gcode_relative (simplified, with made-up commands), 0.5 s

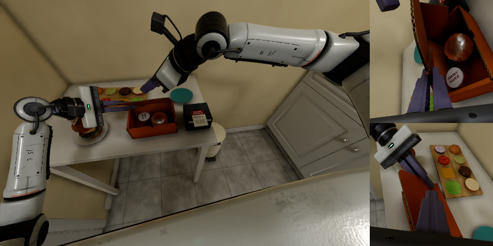R 512 35 1098, 42 63 -65, 87 -49 8, 0. L 558 115 996, 45 -74 -50, -70 6 -71, 7. Base. Head -13 52. Camera 143 -17 1352, 61 -14 -78, -22 -97 0

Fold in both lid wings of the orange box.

T1 G91 G1 X-13.4 Y50.0 Z1.5 A2.3 B2.8 C-8.7 S0.2
T2 G91 G1 X0.0 Y0.0 Z0.0 A0.0 B0.0 C0.0 S0.6
